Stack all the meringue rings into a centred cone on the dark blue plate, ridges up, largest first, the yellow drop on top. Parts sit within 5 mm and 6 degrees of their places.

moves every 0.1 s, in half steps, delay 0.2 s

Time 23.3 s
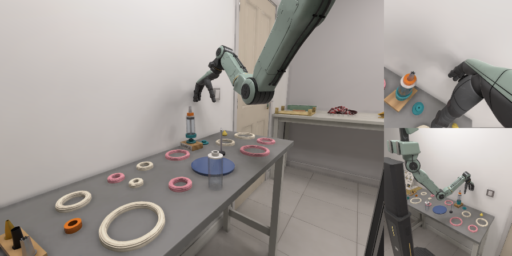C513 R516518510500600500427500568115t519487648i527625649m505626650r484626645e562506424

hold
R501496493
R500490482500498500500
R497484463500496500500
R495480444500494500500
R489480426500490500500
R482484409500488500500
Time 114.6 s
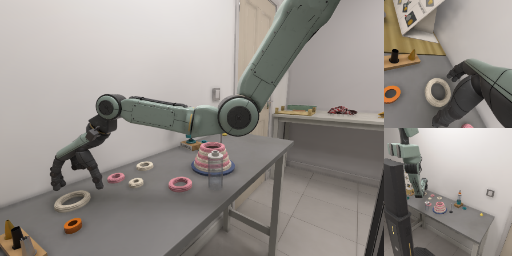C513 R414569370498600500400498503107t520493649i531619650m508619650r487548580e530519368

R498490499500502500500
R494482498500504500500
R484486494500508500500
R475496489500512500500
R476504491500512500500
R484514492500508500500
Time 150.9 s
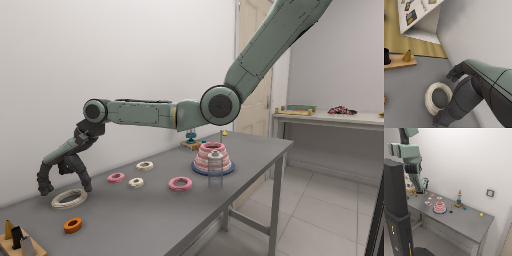C513 R404573371499600500400499494103t519495649i531617650m508617650r487548580e519512369

R500516500
R500508500
hold
R500500500
hold
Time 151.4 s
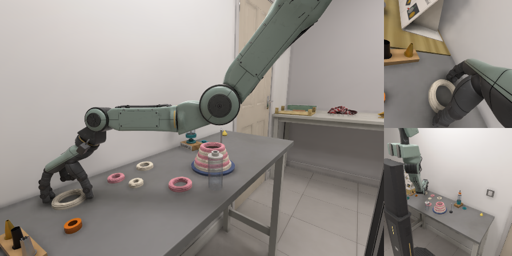C513 R404579371499600500400499494103t519495649i531617650m508617650r487548580e519512369

hold
Rt500503500i500498500m500497500
Rt500505500i500496500m500495500
hold
Rt500504500i500497500m500495500
Rt500504500i500497500m500495500
Rt500504500i500497500m500495500
Rt500504500i500496500m500495500
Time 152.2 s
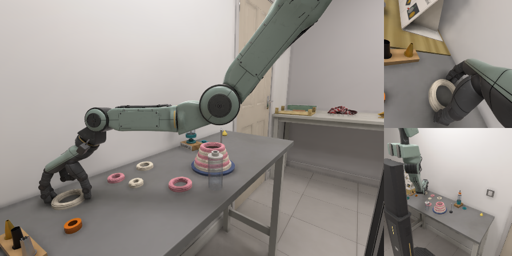C513 R404579371499600500400499494091t519501649i531612650m508611650r487548580e519512369

Rt500499500m500500499
Ri500496500m500501500
Rm500501500
Ri500501500
Rt500505500i500501500m500497500r500500499
Rt500508501i500498500m500496500r500500497
Rr500500496
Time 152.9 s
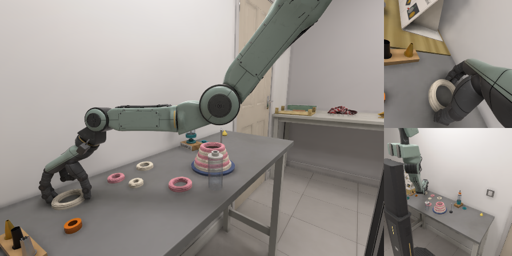C513 R404579371499600500400499494088t519501649i531607650m508609650r487548580e519512369

Ri500496500m500496500
Rr500500497
Rt500505500r500500497
Rr500500497
Rr500501497
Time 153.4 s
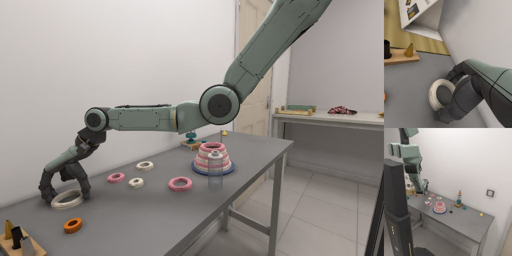C513 R404579371499600500400499494084t519504649i531607650m508607650r487548576e519512369

hold
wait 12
R500498500
R500496500
hold
R500496500t501506500i499497500m500497499r500501499
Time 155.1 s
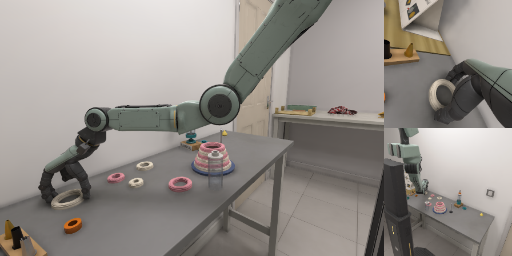C513 R404579371499600500400499494084t519504649i531607650m508607650r487549571e519512369

R500494500
Rt501506500i499497500m500497500
R500496500t500506500i500496500m500496500
R500496500
R500496500i500495500m500496500
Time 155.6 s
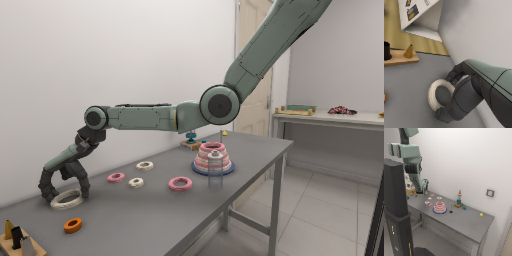C513 R404578371499600500400499494079t520507649i530606650m508605649r486550570e519512369

Rt500506500m500496500
Rt500506500i500496500
Rt500507500i500496500m500497500
Rt500505500i500497500m500498500
Rt500501500i500499500m500499500
Rt500499500i500501500m500501500
Rt500499500
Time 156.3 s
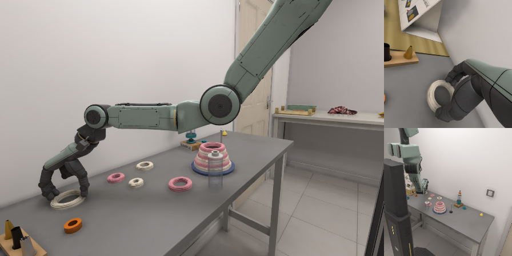C513 R404577371499600500400499494075t519508649i531603650m508602650r486550570e519512369

Rt500499500i500502500m500502500
Rt500498500i500502500m500502500
Rt500496500i500504500m500504500
Rt500492500i500508500m500508500r500499503
Rt500490500i500509500m500510500r500499506
Rt500492500i500508500m500509500r500499506
Rr500499505
Rr500499504
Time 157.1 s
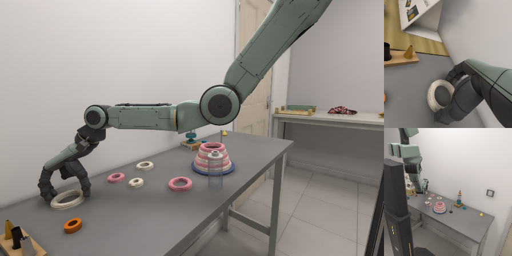C513 R404577371499600500400499494092t519500649i531612650m508611650r487549573e519512369

hold
hold
R500506500
R498510499
R500510497
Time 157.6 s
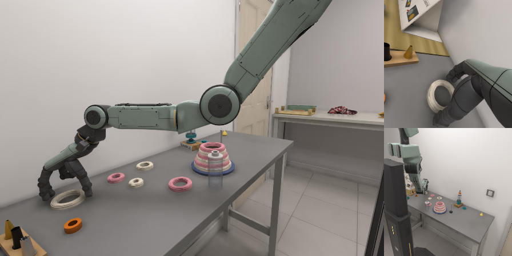C513 R404577371499600500400499494101t519496649i531616650m508616650r487548579e519512369

R500508497499500502500
hold
hold
Rt500501500i500498500m500498500
Rt500505500i500495500m500495500
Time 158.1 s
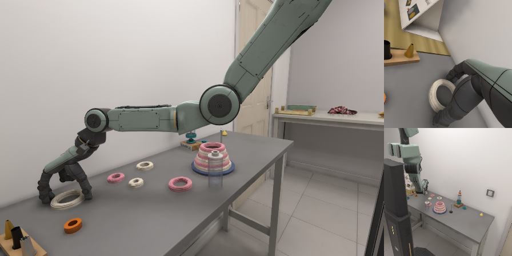C513 R403579370499600500400499494101t519496649i531616650m508616650r487548579e519512369

hold
R500502500t500505500i500495500m500495500
Rt500505500i500495500m500495500
Rt500505500i500495500m500495500
Rt500505500i500495500m500495500
Rt500501500i500499500m500495500
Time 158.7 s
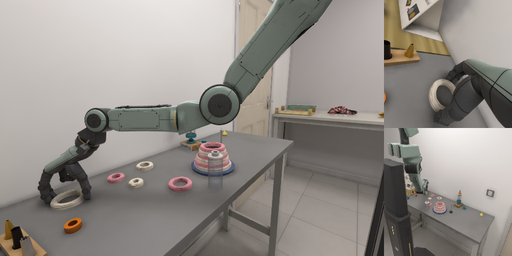C513 R403579370499600500400499494089t519501649i531608650m508609650r487548579e519512369

Ri500501500m500495500
Rt500506501i500498500m500499500
Rt501510501i500496500m500498500r500500498
Rr500500497
Rr500500497
Rm500497500r500501497
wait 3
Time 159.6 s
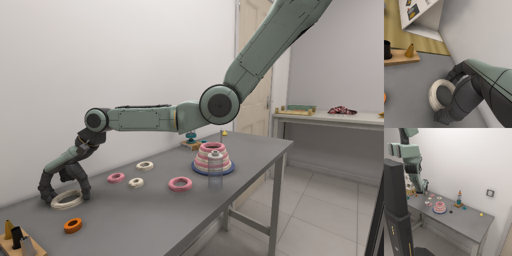C513 R403579370499600500400499494085t519502649i531606650m508606650r487549575e519512369

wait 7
R500502500
R500500500
hold
R500498500
hold
R500498500t499507500i499496500
R500496500
hold
hold
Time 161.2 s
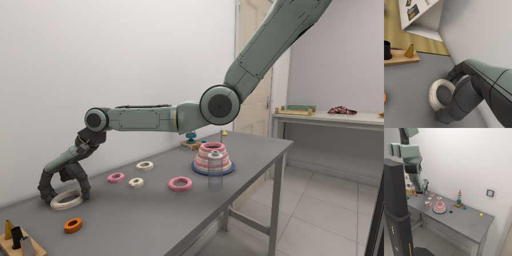C513 R404579370499600500400499494084t519503649i531606650m508606650r487549575e519512369

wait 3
R500498500
R500494500
R500494500
R500494500
R500494500t501506501
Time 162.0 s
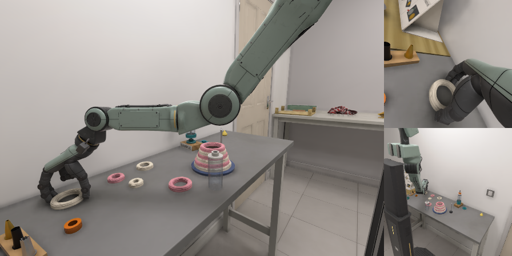C513 R403578370499600500400499494084t518504649i530606650m508606650r487549575e519512369

R500492500
R502488501
R503484503
R507480504
R513476506
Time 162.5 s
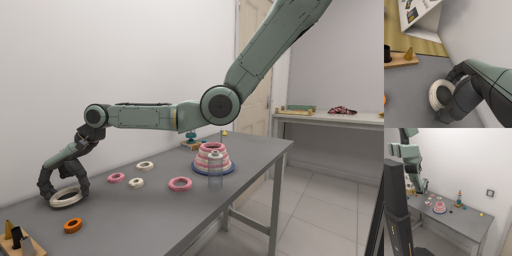C513 R403576370499600500400499494083t519503649i530606650m508606650r487549575e520513369

R522472511
R534470518
R554472529500502500500
R570472538
R583472541500502497500
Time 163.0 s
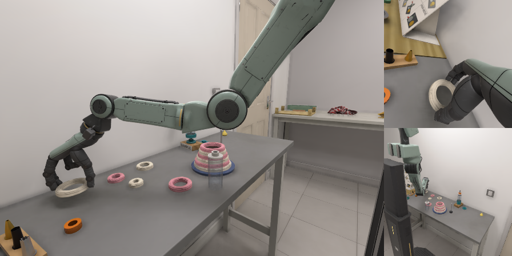C513 R409569373498600500400498494083t519504649i530606650m508606650r487549575e525516370

R591472544500504497500
R591474547
R591474547500504497500
R592474546500504497500
R592476546
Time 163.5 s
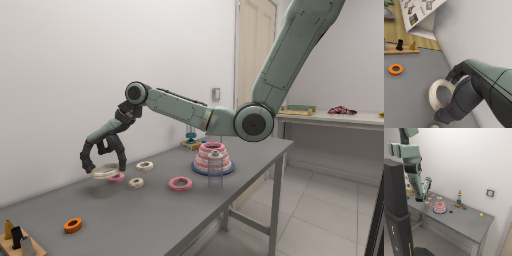C513 R432561384498600500400498497083t519504649i530606650m508606650r487549575e544525372

R592478546500502497500
R591478547500504497500
R592480546500504497500
R594482547501504498500
R594484547501504498500
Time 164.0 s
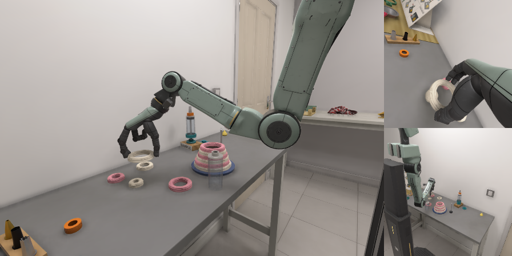C513 R457554397498600500400498500083t519504649i530606650m508606650r487549575e562530371

R594486547500504497500
R592490548500504497500
R594490550500504497500
R595490548500504497500
R595492548500504497500
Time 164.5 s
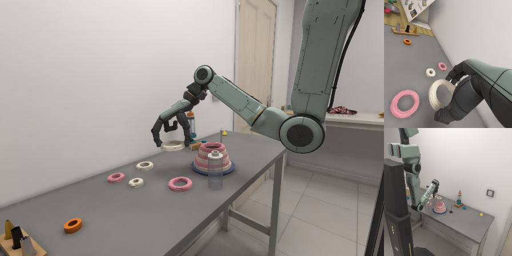C513 R484549410498600500400498504083t519504649i530606650m508606650r487549575e575532367

R594494547500504497500
R591496544
R577502538501502498500
R560510532501504498500
R537518521
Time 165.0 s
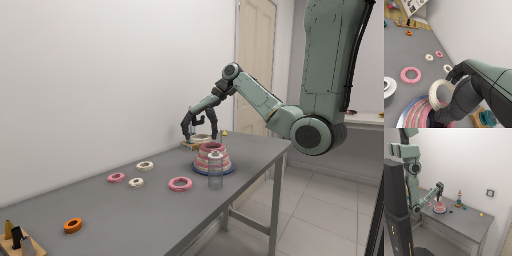C513 R510547422498600499400498507083t519504649i530606650m508606650r487549575e581532361

R519522511
R506514505
hold
R500500500
hold
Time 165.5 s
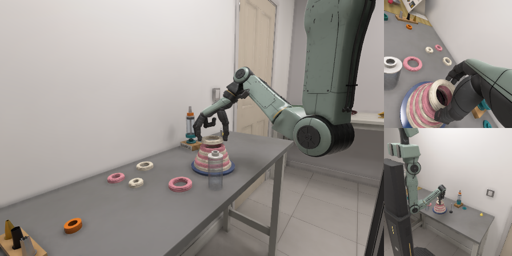C513 R519551427498600500400498509083t519504649i530606650m508606650r487549575e581532359

R500502500
R500508500
R501516498
R501518498
R501516498
R501512498
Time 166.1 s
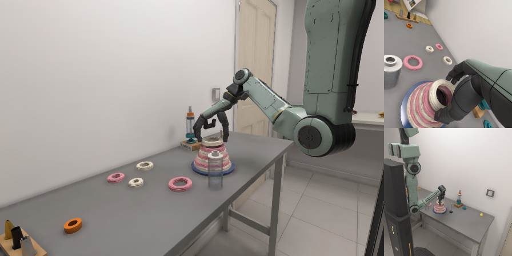C513 R519553427499600500400499509083t519504649i530606650m508606650r487549575e582532358

hold
R500504500
hold
hold
Rt500505500i500497500
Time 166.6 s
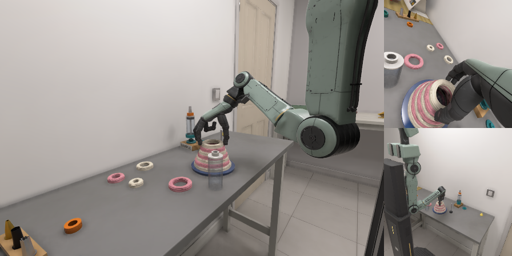C513 R519555427498600500400498509083t519504649i530606650m508606650r487549575e583532356

Rt500502500i500499500m500499500
Rt500499500i500501500m500501500
hold
Rt500499500i500501500m500501500
Rt500499500i500501500m500501500
Rt500497500i500503500m500503500
Rt500492500i500509500m500510500r500500502
Rt501491500i500511500m500511500r500499503
Rt501495500m500507500r500499504
Rt501500500i500502500
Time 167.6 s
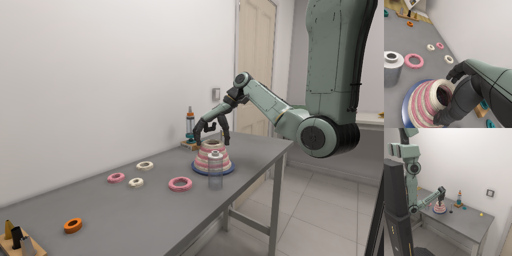C513 R519555427498600500400498509099t519495649i531614650m508614650r487549576e583532356

Rt500502500
R500498500r500500501
R500488500
R500474500
R498464499
R497460495498498499500
